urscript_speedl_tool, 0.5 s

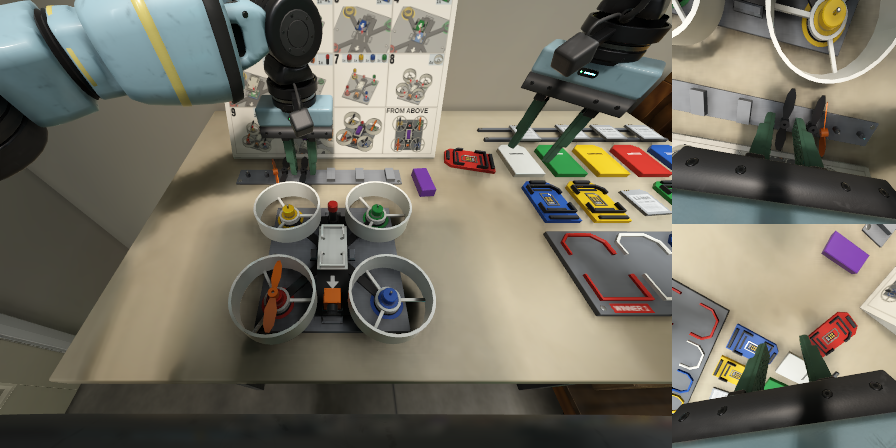R 303 218 323, -1 100 0, -71 -1 70, 40. L -61 290 363, 0 100 0, -100 0 1, 24. Base. Head 0 52. Camera 317, 0 79 62, 100 0 0

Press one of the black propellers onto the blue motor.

speedl(in_tool([0.000, 0.000, 0.000, 0.00, 0.00, 0.00]), a=5) # right
rq_move(163) # right
speedl(in_tool([0.000, 0.000, -0.016, 0.00, 0.00, 0.00]), a=5) # left
rq_move(255) # left
set_base([0.000, 0.000, 0.000])
set_head([0.00, 0.00])
